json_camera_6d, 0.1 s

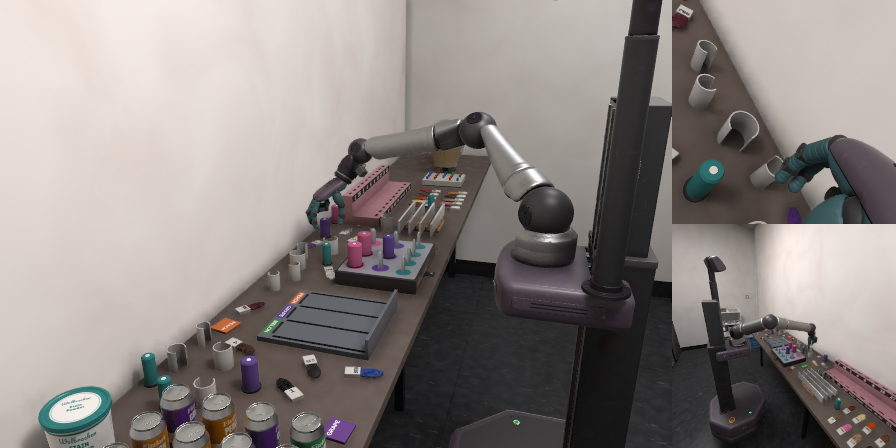R -25 -5 1656, 4 95 32, -97 11 -22, 60, tips 15 9 124, 24 84 126, 7 85 126, -10 40 66, -21 39 60. Base. Camera 642, -3 -94 -33
{"arm": {"position": [-0.025, -0.005, 1.656], "rotation": [0.244, 0.298, -0.923, -0.969, 0.111, -0.221], "gripper": 0.060, "thumb": [0.015, 0.009, 0.124], "index": [0.024, 0.084, 0.126], "middle": [0.007, 0.085, 0.126], "ring": [-0.010, 0.040, 0.066], "little": [-0.021, 0.039, 0.060]}, "base": [0.000, 0.000, 0.000]}

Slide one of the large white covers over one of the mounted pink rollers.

{"arm": {"position": [-0.021, 0.013, 1.679], "rotation": [0.294, 0.299, -0.908, -0.955, 0.128, -0.267], "gripper": 0.060, "thumb": [0.015, 0.009, 0.124], "index": [0.024, 0.085, 0.126], "middle": [0.007, 0.085, 0.126], "ring": [-0.010, 0.040, 0.066], "little": [-0.021, 0.039, 0.060]}, "base": [0.000, 0.000, 0.000]}
